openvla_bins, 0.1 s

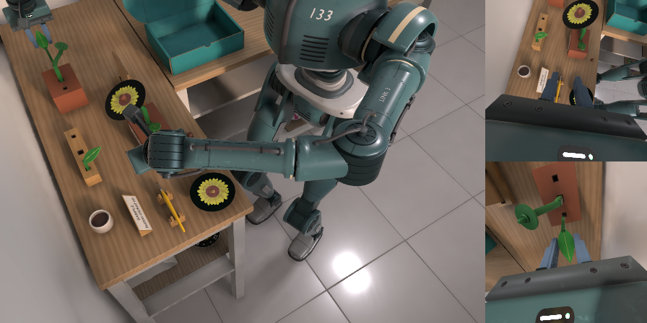R -588 -353 1188, -4 51 86, -86 42 -29, 29. L -189 -23 852, -33 -3 94, 86 -42 29, 30. Base. Camera 1755, 0 -57 -82

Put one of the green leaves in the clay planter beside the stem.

128 128 129 128 128 128 63 128 128 128 128 128 128 70 128 128 128
